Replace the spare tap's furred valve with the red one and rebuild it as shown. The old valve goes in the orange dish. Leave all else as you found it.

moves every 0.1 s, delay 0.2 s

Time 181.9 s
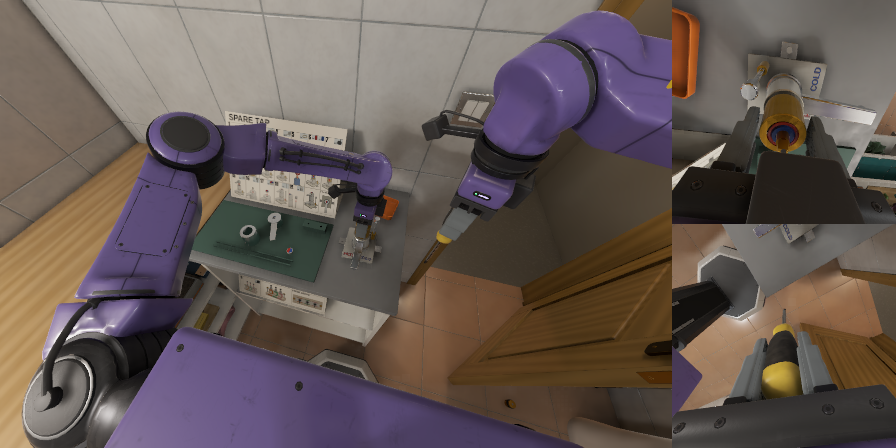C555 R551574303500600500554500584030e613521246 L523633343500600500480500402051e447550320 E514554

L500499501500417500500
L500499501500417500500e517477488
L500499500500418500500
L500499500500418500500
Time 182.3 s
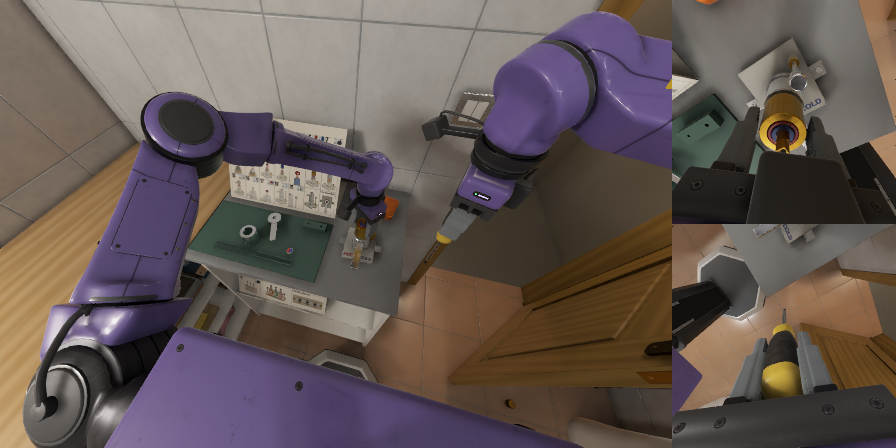C555 R551574303500600500554500584030e613521246 L523633343500600500564500423051e451542317 E514554

L499500500500418500500e522477484
L499500500500417500500
L499499500500418500500e523481482
L500499501500418500500
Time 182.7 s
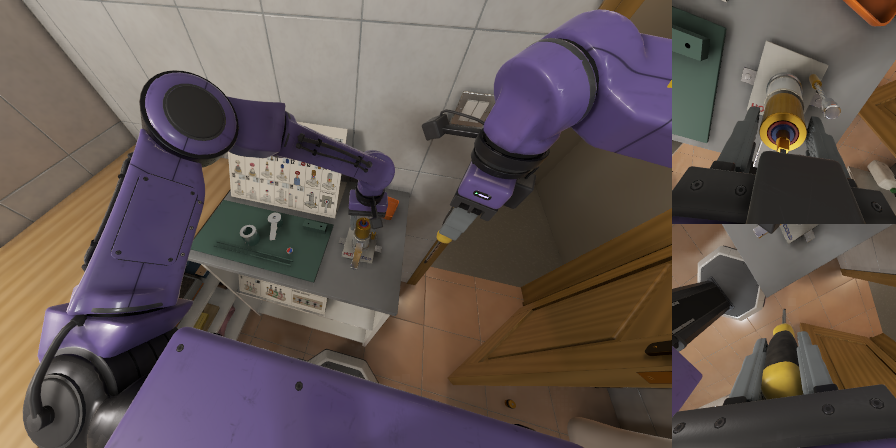C555 R551574303500600500554500584030e613521246 L523633343500600500599500514051e460533311 E514554

L500499501501418500500e525484480
L500499501501426500460
L500500500501467500460
L500500500500516500460
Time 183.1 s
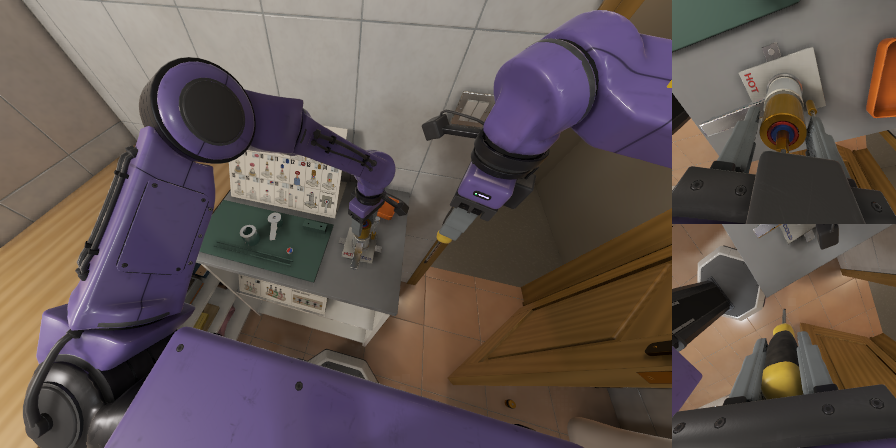C555 R551574303500600500554500584030e613522246 L523633343500600500560500580051e466529306 E514554

L500500500500557500490e480511515
L500500500500576500490
L500500500499582500490
L500500499499583500500e473521521
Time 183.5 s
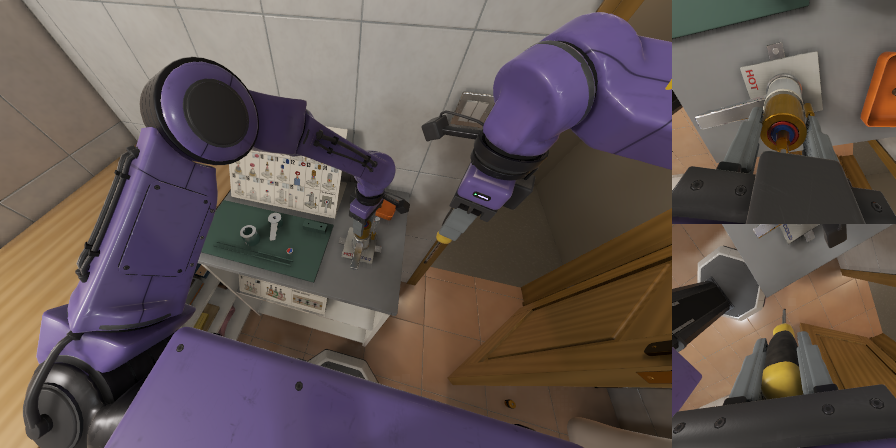C555 R551574303500600500554500584030e613521246 L523633343500600500568500573045e467528306 E514554

L500500499499582500500
L500500499499582500500e475525519
L500500499499582500500
L500500499499582500500e479527516
